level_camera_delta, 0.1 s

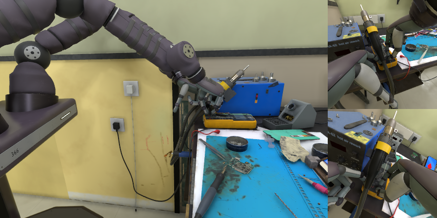R 171 251 709, 3 98 21, 99 0 -13, 0, tips 15 30 139, 15 52 140, 6 38 65, -9 37 57, -23 36 52. L 105 264 767, -7 84 -54, -99 2 17, 82, tips 15 25 137, 15 -109 141, 7 -35 80, -9 -32 70, -22 -31 62. Camera 477, -1 32 95, 100 3 0

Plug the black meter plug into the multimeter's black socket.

R500501502498500500500t499514496i502486495m500500500r500500500l500500500 L499503500500500502501t500500500i497498499m500500500r500500500l500500500
